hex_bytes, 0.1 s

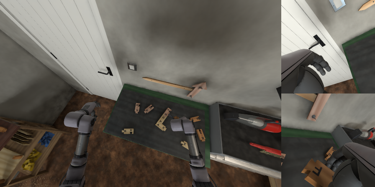R 325 825 145, 0 100 -1, 93 1 37, 40, tips 15 19 124, 23 73 125, 5 73 125, -12 43 55, -28 41 51. L -330 695 205, 0 100 0, 0 0 -100, 66, tips 15 -6 124, 24 -87 125, 5 -87 125, -11 -40 66, -27 -38 59. Base. Head 0 63. Camera 1846, 0 89 45, 100 0 0

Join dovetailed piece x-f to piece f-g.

859837804800800800BD2800800800800800800800800800800800800800800800800800800800800800506800800800800800800800800800800800800800800800800800800800800
